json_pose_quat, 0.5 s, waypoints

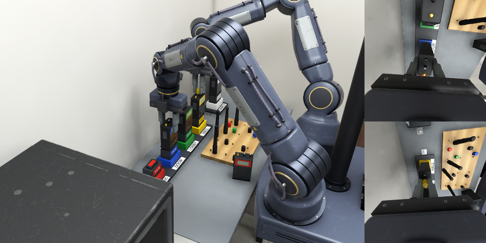R 490 -173 183, 0 0 -100, -100 0 0, 14. L 490 57 149, 0 0 -100, -100 -1 0, 35. Base. Camera 17 915 763, 38 -77 -52, -89 -45 1
{"right": {"position": [0.490, -0.173, 0.183], "rotation": [0.002, -0.707, 0.707, -0.001], "gripper": 0.014}, "left": {"position": [0.490, 0.057, 0.149], "rotation": [0.002, 0.711, -0.703, -0.001], "gripper": 0.035}, "base": [0.000, 0.000, 0.000]}

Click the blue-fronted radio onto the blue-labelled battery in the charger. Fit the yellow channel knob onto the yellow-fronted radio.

{"right": {"position": [0.489, -0.173, 0.174], "rotation": [0.001, -0.708, 0.707, -0.002], "gripper": 0.000}, "left": {"position": [0.490, 0.057, 0.142], "gripper": 0.001}}
